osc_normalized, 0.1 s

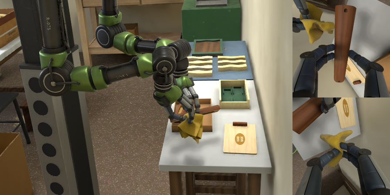R 437 -91 164, 54 19 -82, 84 -4 54, 0, tips 0 -11 145, 12 3 146, -12 4 146. L 424 29 126, 43 -56 -71, -41 58 -70, 29, tips 0 24 144, 12 -22 146, -12 -22 146. Base. Camera 742 -1304 826, -32 85 -42, 95 31 -7

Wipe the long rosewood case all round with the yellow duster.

[0.000, 0.000, 0.000, -0.167, -0.055, 0.266, 1.00, 0.000, 0.000, 0.000, 0.000, 0.000, 0.000, 0.000, 0.000, 0.000, -0.003, 0.003, -0.002, -0.133, 0.183, 0.225, 0.77, 0.000, 0.000, 0.000, 0.000, 0.000, 0.000, 0.000, 0.000, 0.000, 0.000, 0.000, 0.000]
